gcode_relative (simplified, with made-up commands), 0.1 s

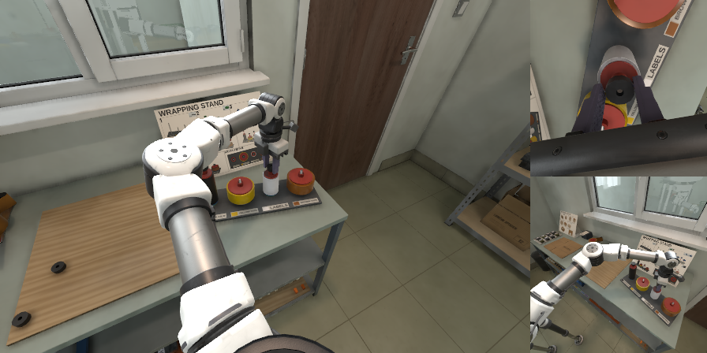R 861 120 140, 1 -1 -100, -59 -81 1, 35. Base. Camera 252 17 659, 72 15 -67, 20 -98 0

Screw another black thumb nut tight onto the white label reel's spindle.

G91 G1 X0.0 Y0.0 Z0.0 A0.0 B0.0 C0.0 S29.5
